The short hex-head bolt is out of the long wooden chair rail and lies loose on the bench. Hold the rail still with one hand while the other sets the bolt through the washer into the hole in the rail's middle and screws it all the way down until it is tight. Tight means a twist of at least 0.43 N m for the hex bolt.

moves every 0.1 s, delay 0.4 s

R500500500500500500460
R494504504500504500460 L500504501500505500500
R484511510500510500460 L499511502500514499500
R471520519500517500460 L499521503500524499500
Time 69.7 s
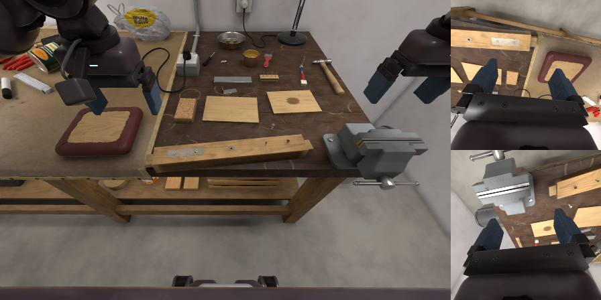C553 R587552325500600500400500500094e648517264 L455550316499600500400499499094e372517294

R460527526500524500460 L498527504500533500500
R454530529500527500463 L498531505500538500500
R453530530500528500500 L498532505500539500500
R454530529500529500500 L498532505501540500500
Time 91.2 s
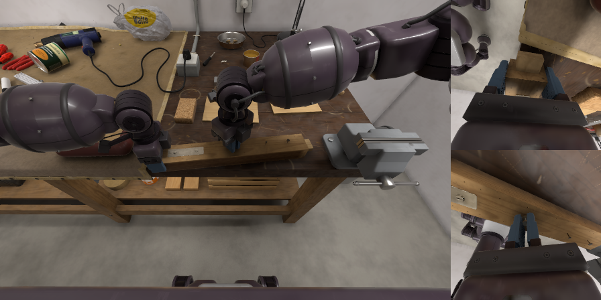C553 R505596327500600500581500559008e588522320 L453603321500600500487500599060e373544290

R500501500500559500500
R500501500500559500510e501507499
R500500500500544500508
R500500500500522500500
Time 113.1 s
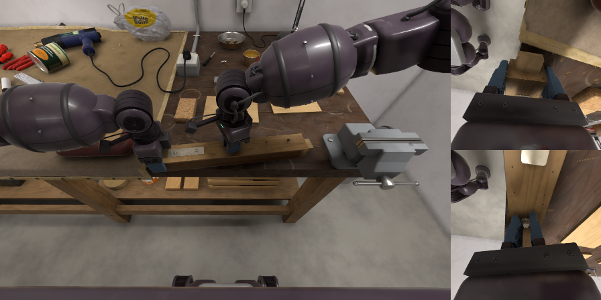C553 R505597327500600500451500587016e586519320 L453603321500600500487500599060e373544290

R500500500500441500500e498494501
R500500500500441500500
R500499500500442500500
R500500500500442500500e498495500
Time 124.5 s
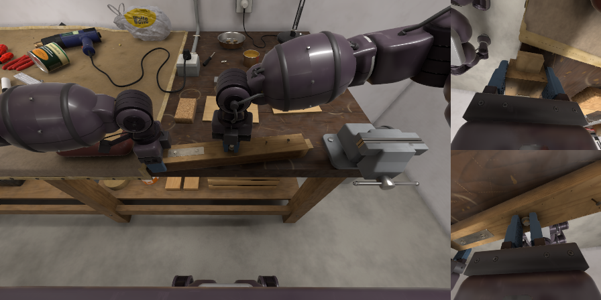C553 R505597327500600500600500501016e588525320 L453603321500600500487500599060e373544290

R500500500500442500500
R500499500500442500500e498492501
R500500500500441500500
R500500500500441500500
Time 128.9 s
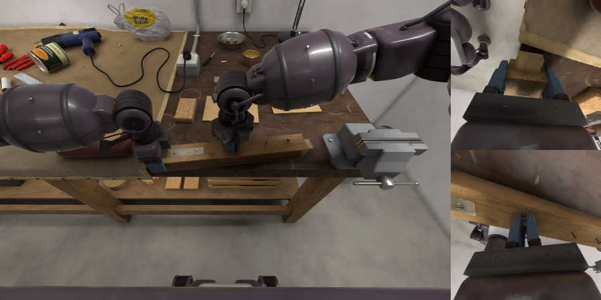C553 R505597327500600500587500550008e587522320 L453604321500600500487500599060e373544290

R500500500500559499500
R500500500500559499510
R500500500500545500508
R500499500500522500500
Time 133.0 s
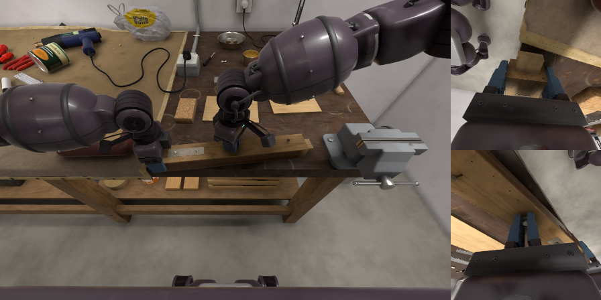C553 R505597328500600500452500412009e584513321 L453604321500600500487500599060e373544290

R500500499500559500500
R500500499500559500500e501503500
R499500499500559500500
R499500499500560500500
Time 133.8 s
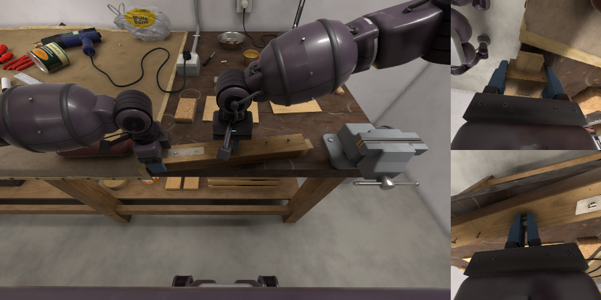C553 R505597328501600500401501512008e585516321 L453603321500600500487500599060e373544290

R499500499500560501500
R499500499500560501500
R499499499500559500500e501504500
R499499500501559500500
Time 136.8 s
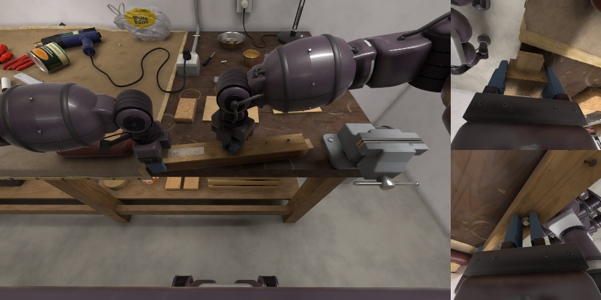C553 R505597327500600500587500451016e588526319 L453603321500600500487500599060e373544290

R499499500500441500500
R500500499500441500500
R500500500500441500500e498492501
R500500500500441500500
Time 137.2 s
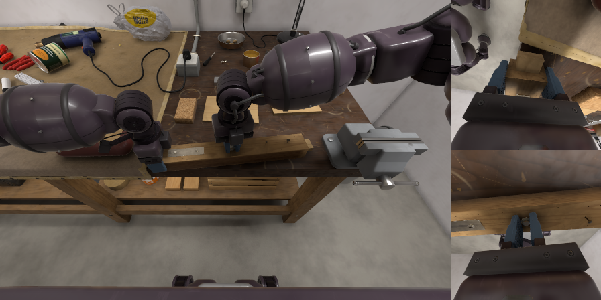C553 R505597327500600500595500532016e587523320 L453604321501600500487500599060e373544290

R500499500500441500500
R500500500499441500500
R500500500500441500500e498493501
R500500500500441500500
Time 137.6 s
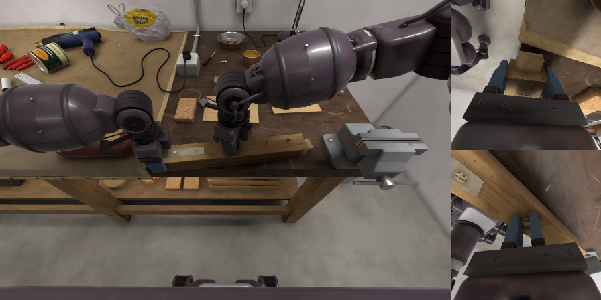C553 R505597327501600500530499595016e586520320 L453604321500600500487500599060e373544290

R500499500500441500500
R500500500499441500500
R500500500500440500500e498494500
R500500500500444500483
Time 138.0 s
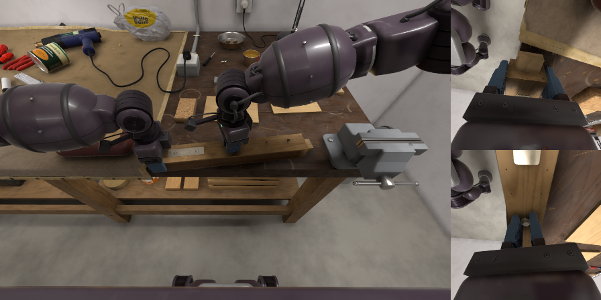C553 R505597327500600501449500586016e585518320 L453603321501600500487500599060e373544290

R500499499500464500500
hold
R500500500500498500500
hold
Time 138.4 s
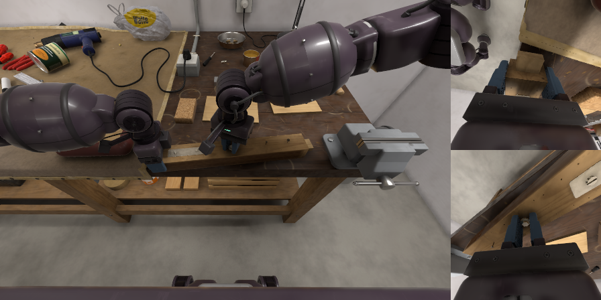C553 R505597327500600501402500520016e585516320 L453603321500600500487500599060e373544290

hold
R499500500500504500500
R499500500500522500500
R499500500500541501500
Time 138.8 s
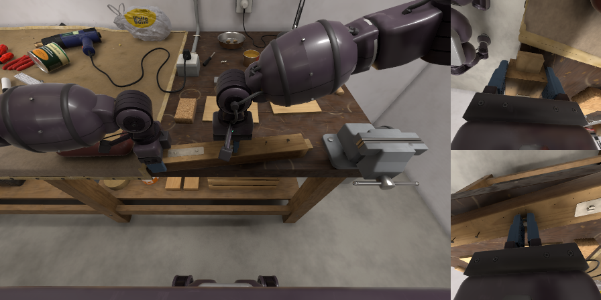C553 R505597327500600500400500498009e585516321 L453604321501600500487500599060e373544290

R500500500500553501500e502502500
R500500500500556500500
R500500500500556500500
R500500500501555500500
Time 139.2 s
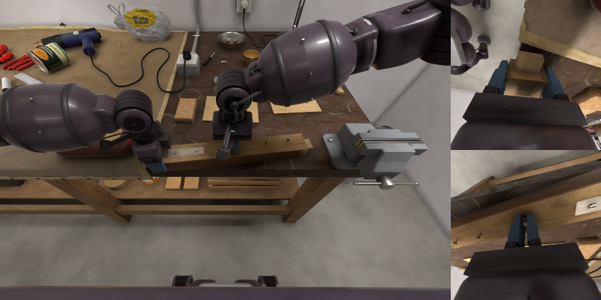C553 R505597327501600500401501517008e585517321 L453604321501600500487500599060e373544290

R500499500501555500500
R500500500500555500500
R500500500500555500500e501503499
R500500500500555500500
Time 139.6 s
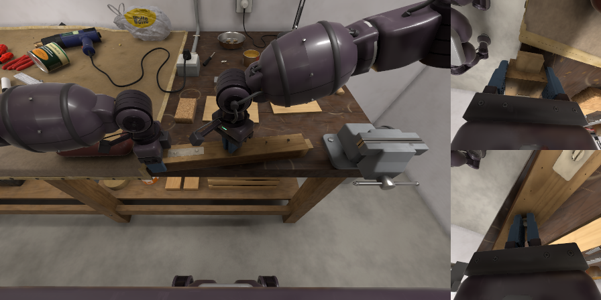C553 R505597327500600500442500582008e586518320 L453603321501600500487500599060e373544290

R500499499500555500500
R500500499500555500500
R500500499500555500500
R500499499500555500500e501503500
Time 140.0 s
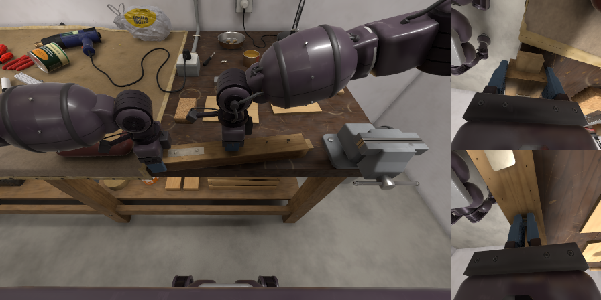C553 R505597327500600500506500600008e586520320 L453603321501600500487500599060e373544290

R500499499500554500500
R500499499500554500500
R499499499500555500500
R499499499500552500500
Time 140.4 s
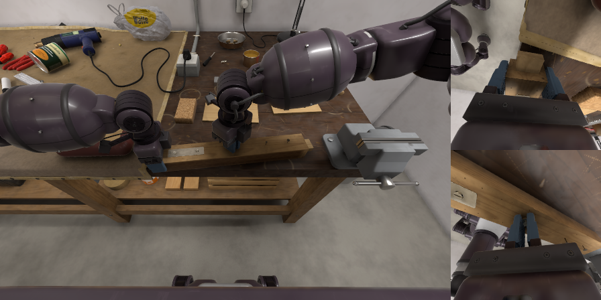C553 R505597328500600500575500566008e587522320 L453604321501600500487500599060e373544290

R499499499500535500500
hold
hold
hold
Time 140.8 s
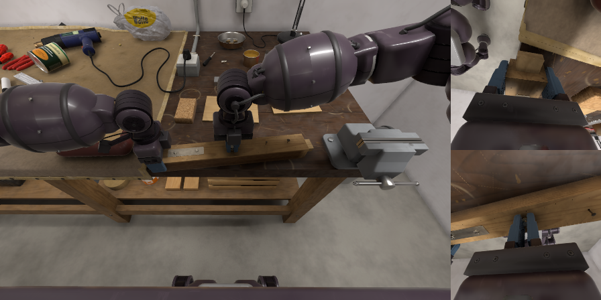C553 R505597327500600500599500487009e588525319 L453603321500600500487500599060e373544290

R499500500500500500510
R499500500500500500507
hold
hold
hold
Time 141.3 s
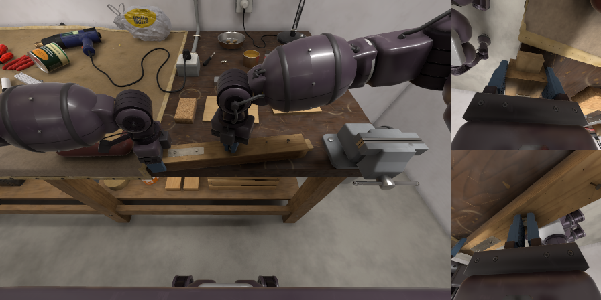C553 R505597327500600501594500466009e588526319 L453603321500600500487500599060e373544290

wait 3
R501496500
R501494500e500493501
R500495500
hold
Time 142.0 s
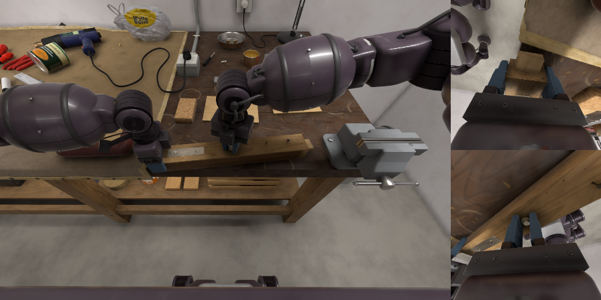C553 R505597327500600500594500466016e588526319 L453603321501600500487500599060e373544290

hold
R500499500500500500484
hold
hold
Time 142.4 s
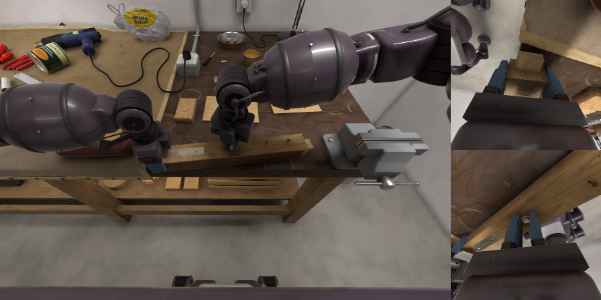C553 R505595327500600500594500466016e588524319 L453603321501600500487500599060e373544290

hold
hold
hold
R500501499
R500502499
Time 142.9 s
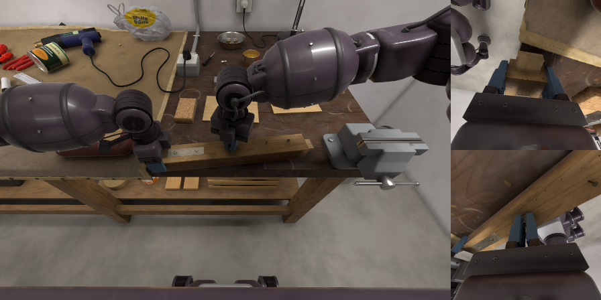C553 R505595327500600500594500466000e588524319 L453603321501600500487500599060e373544290

R500505500500504500500
R500507501500512500500
R501509500500517500500
R501512500500519500500
R501514500500516500500
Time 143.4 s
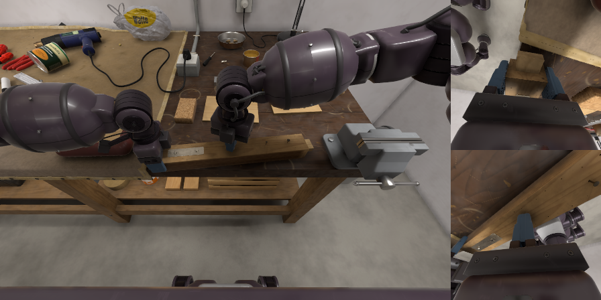C553 R505595327500600500594500466000e588524319 L453603321501600500487500599060e373544290

hold
hold
R500514500499501500500
hold
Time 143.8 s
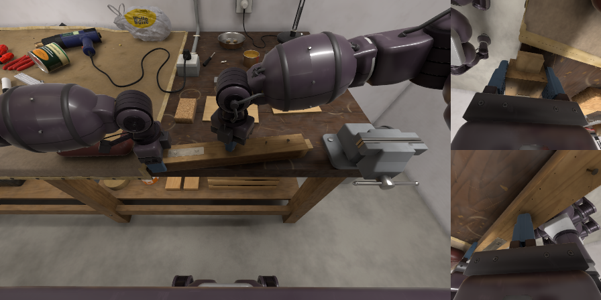C553 R505596328500600501586500448000e588526320 L453604322501600500487500599060e373545291

hold
R500519500500509500500
R500523500500520500500
R500524500500535500500
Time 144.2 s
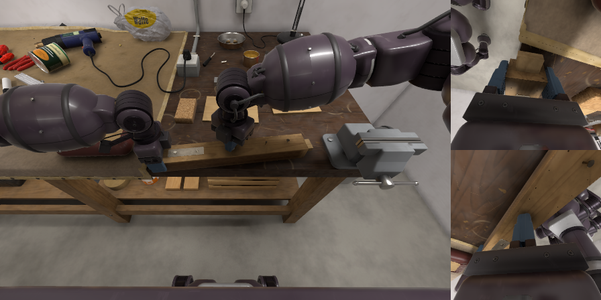C553 R505596328500600501582500442000e588526320 L453604322501600500487500599060e373545291

R500524500499543500500e499518498
R500524499499533500500
hold
hold
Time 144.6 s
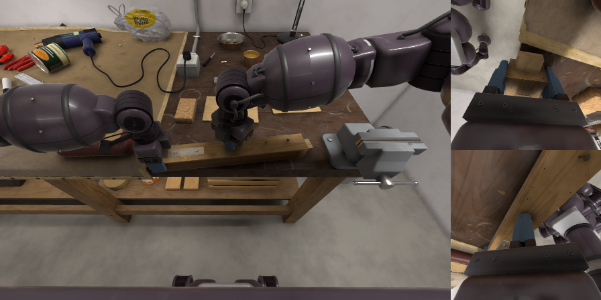C553 R505596328500600501574501433000e588527320 L453604322501600500487500599060e373545291

hold
R500518499
R500512499
R500505499
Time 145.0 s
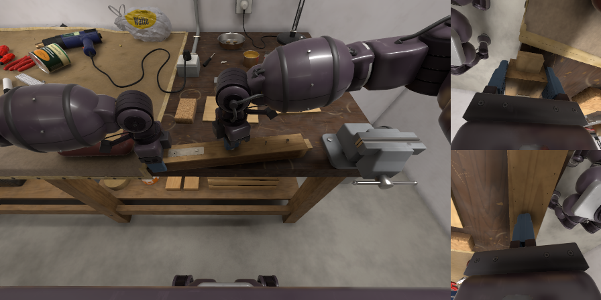C553 R505597328501600501541501409000e588529320 L453604322501600500487500599060e373545291

R500498499 L500498500500499500534
R500490499
R500481499500501501540
R501473499500501501540
R503469498500500500540 L500499500
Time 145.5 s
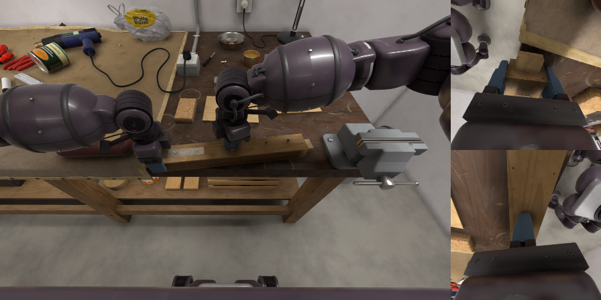C553 R505596327501600500541500409000e589528319 L453603321501600500487500599060e373544290

R508469496500500500540 L500495500500500500500
R512470494500500500540 L500487500
R516471491500500500531e517478493 L500477499
R517473490 L500471499
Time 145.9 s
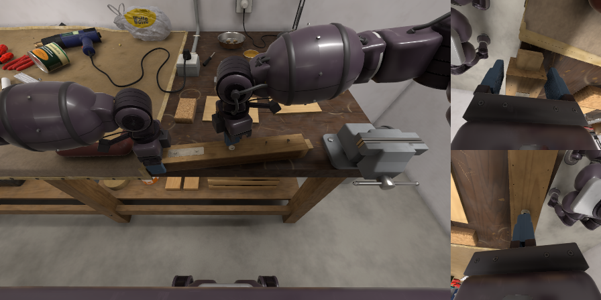C553 R505589327500600500540500408000e590525319 L453602322500600501487499599081e373544291

R515478492 L500467499
R513484494 L500468500
R508491497 L500474500
R503496499 L499481500
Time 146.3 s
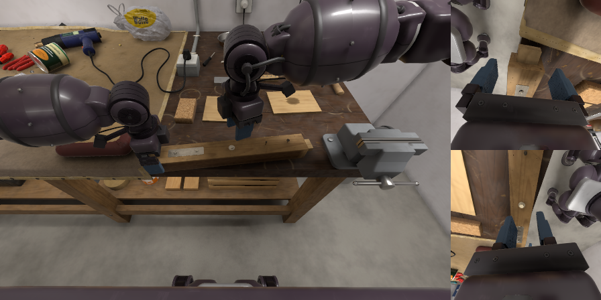C553 R510576325500600501540501408045e595516317 L453597322500600501487499599094e373541291

L499489500
L500495500
hold
R500501500 L500500500
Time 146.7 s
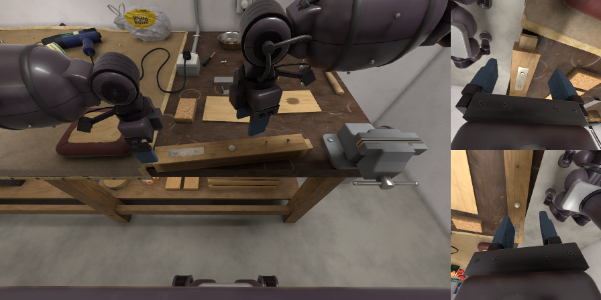C553 R515568322500600501540501408047e601511314 L453583321500600501487499599094e372533292

hold
hold
hold
hold
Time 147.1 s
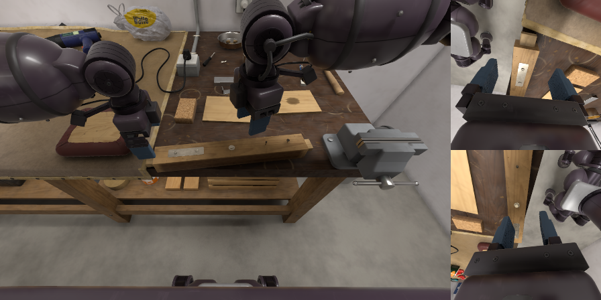C553 R515568322500600501540501408047e601511314 L453580321501600501487499599094e372533292

R500502500 L500502500
hold
hold
hold
L500501500
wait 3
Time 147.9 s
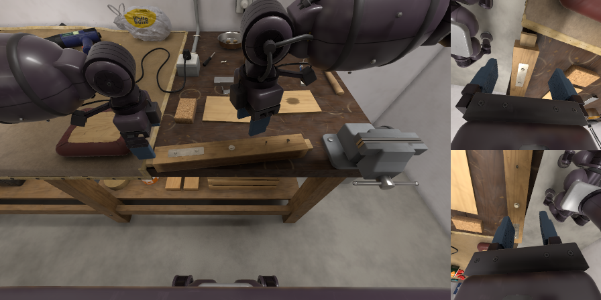C553 R515568322500600501540501408047e601511314 L453581321500600501487499599094e372533292

hold
hold
hold
hold
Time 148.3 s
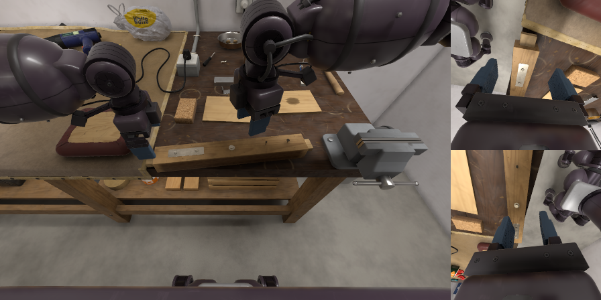C553 R515568322500600501540501408047e601511314 L453581321501600501487499599094e372533292

hold
hold
hold
hold
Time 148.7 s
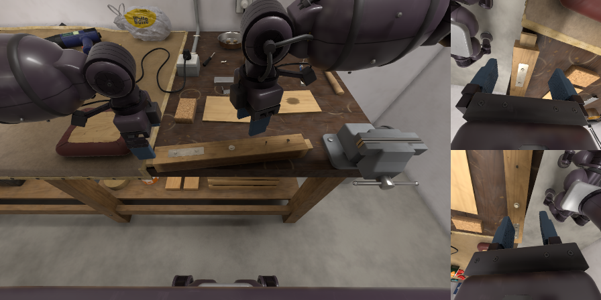C553 R515568322500600501540501408047e601511314 L453581321501600501487499599094e372533292

done
